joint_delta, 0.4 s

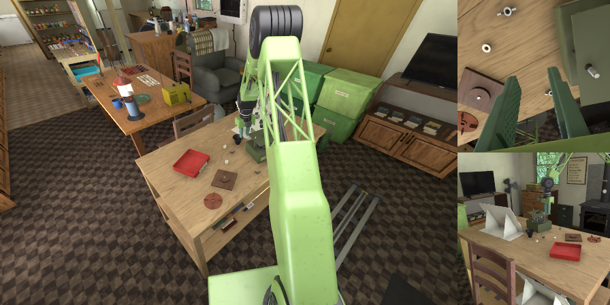R joints 2 47 98 0 35 -22, 898 -35 190, 1 0 -100, 33 -94 0, 33. Torso joints 816. Base. Head -8 43. Camera 22 183 892, 72 -10 -68, -14 -99 0

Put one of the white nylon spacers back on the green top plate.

R460543523501439535500 B500500500 E499500
